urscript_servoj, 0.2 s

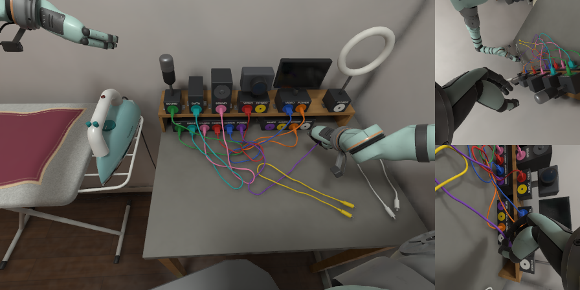R joints 16 103 -50 123 18 -43 73, 398 -477 107, 19 -47 -86, 95 32 4, 0, tips 15 30 90, 16 45 92, 5 37 56. L joints 84 32 -32 46 147 -100 -101, 636 46 381, 53 -66 -53, 78 63 0, 20, tips 13 -23 105, 18 -55 105, 4 -56 105. Torso joints 267. Base. Head -19 46. Camera 120 -27 607, 57 -22 -79, -32 -95 3
servoj([0.2781, 1.7950, -0.8642, 2.1475, 0.3175, -0.7441, 1.2753]) # right
rq_move(255) # right
set_thumb([0.015, 0.030, 0.090]) # right
set_index([0.016, 0.045, 0.092]) # right
set_middle([0.005, 0.037, 0.056]) # right
servoj([1.4630, 0.5531, -0.5538, 0.8032, 2.5664, -1.7527, -1.7685]) # left
rq_move(192) # left
set_thumb([0.013, -0.023, 0.105]) # left
set_index([0.018, -0.055, 0.105]) # left
set_middle([0.004, -0.056, 0.105]) # left
set_torso([0.267])
set_base([0.000, 0.000, 0.0000])
set_head([-0.3319, 0.8113])

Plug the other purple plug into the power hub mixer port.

servoj([0.4363, 1.7709, -0.9127, 2.0797, 0.5184, -0.5019, 0.8439]) # right
rq_move(253) # right
set_thumb([0.015, 0.035, 0.088]) # right
set_index([0.017, 0.040, 0.089]) # right
set_middle([0.005, 0.038, 0.054]) # right
servoj([1.4640, 0.5520, -0.5541, 0.8006, 2.5664, -1.7534, -1.7692]) # left
rq_move(191) # left
set_index([0.018, -0.056, 0.106]) # left
